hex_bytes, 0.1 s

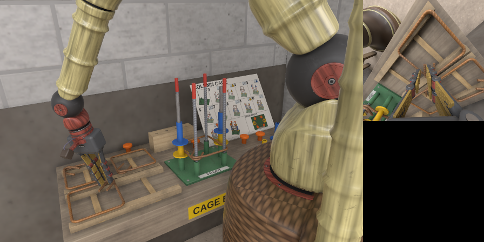R -273 441 696, 16 97 17, -95 11 30, 16. Base. Camera 518, -2 35 94, 100 5 0

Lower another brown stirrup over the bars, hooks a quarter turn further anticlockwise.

8008008007FC80A803E11800800800
